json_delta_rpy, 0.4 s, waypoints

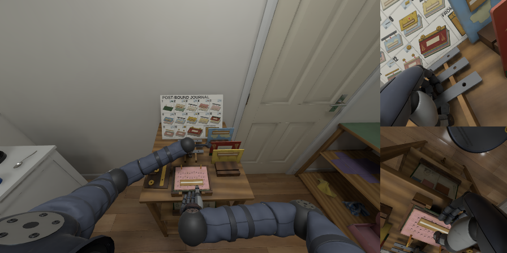R 369 80 82, 93 22 -30, -31 0 -95, 21, tips 15 29 124, 21 65 125, 4 65 125, -13 65 122, -28 68 109. L 614 189 16, 5 1 -100, -94 -34 -5, 10, tips 17 -29 106, 18 -65 108, 6 -43 74, -10 -40 66, -22 -39 60. Base. Camera 131 28 632, 74 25 -63, 32 -95 0

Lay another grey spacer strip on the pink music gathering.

{"right": {"position": {"x": 26.6, "y": -62.6, "z": 45.8}, "rotation": {"roll": 10.5, "pitch": 9.6, "yaw": -27.8}, "grip": 0.31, "thumb": {"thumb_x": 0.1, "thumb_y": -5.0, "thumb_z": 0.0}, "index": {"index_x": 0.0, "index_y": 4.5, "index_z": 0.0}, "middle": {"middle_x": 0.0, "middle_y": 4.4, "middle_z": 0.0}, "ring": {"ring_x": 0.0, "ring_y": 4.4, "ring_z": 0.0}, "little": {"little_x": 0.0, "little_y": 4.6, "little_z": -0.1}}, "left": {"position": {"x": 0.0, "y": -0.1, "z": -0.1}, "grip": 0.09, "thumb": {"thumb_x": 0.3, "thumb_y": -1.1, "thumb_z": -0.8}, "index": {"index_x": 1.0, "index_y": 4.7, "index_z": -1.7}, "middle": {"middle_x": 0.0, "middle_y": 0.0, "middle_z": -2.0}, "ring": {"ring_x": 0.0, "ring_y": 0.0, "ring_z": -2.0}, "little": {"little_x": 1.0, "little_y": 0.0, "little_z": -2.0}}}
